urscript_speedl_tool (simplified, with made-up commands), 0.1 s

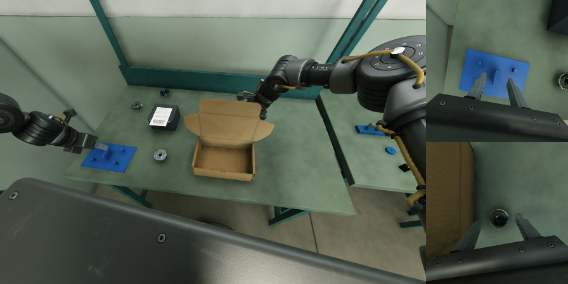R 137 536 457, -34 94 -5, -13 1 99, 75. L -461 523 338, 5 94 33, 99 0 -15, 45. Base. Camera 610, 0 82 57, 100 0 0

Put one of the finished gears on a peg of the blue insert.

right: speedl(in_tool([0.000, 0.000, 0.000, 0.00, 0.00, 0.00]), a=5)
right: rq_move(81)
left: speedl(in_tool([-0.027, -0.003, 0.099, 0.02, 0.09, 0.01]), a=5)
left: rq_move(151)
set_base([0.000, 0.000, 0.00])
